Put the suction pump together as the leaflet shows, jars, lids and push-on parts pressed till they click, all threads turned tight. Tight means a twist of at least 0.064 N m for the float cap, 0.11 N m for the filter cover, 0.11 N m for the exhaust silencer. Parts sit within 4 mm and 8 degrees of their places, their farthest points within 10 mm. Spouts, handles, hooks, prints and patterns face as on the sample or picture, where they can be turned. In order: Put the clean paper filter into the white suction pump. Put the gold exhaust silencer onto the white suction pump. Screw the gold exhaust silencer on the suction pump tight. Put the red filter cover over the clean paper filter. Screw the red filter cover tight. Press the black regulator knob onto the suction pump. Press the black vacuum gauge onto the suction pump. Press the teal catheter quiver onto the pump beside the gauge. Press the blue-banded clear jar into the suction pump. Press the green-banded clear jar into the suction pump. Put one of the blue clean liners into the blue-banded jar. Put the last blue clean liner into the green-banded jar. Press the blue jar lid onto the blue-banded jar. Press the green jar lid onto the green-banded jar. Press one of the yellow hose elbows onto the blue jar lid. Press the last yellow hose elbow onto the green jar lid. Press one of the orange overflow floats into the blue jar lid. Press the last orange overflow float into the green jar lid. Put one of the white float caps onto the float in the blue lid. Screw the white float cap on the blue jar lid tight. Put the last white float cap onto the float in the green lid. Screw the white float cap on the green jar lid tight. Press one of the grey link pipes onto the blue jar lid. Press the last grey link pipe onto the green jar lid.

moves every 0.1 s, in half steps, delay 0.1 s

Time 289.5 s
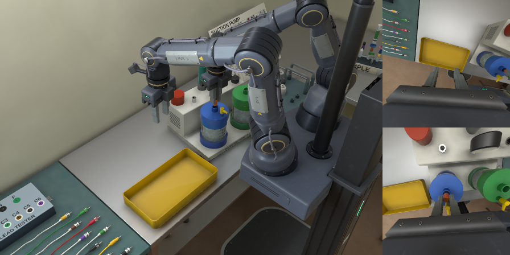C541 R527723542500600500577500564015e592624526 L480699491500600500557500582039e543616451

R503532500e484512491
R503526500
R503514500
hold
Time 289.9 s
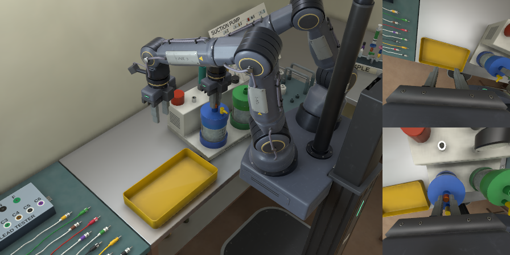C541 R527729541500600500577500564015e589626524 L480699491501600500557500582039e543616451

hold
R504502501500500500513
hold
hold
hold
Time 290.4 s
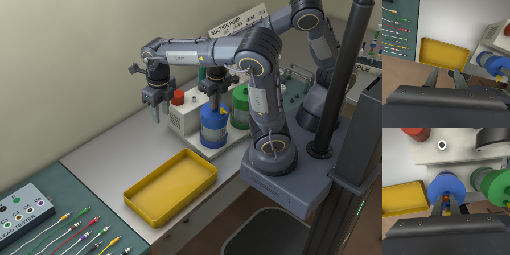C541 R526729541500600500577500564028e589626524 L480699491501600500557500582039e543616451

hold
hold
hold
R506484502
R506468502
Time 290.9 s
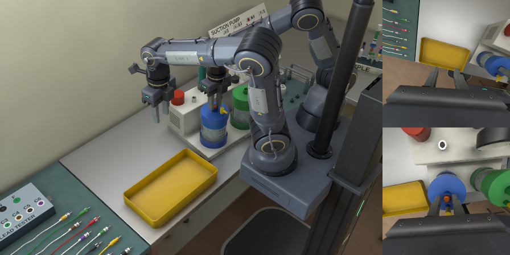C541 R527729541500600500577500564028e590625525 L480699491500600500557500582039e543616451

R507466507
R515472516
R531480541
R549486565
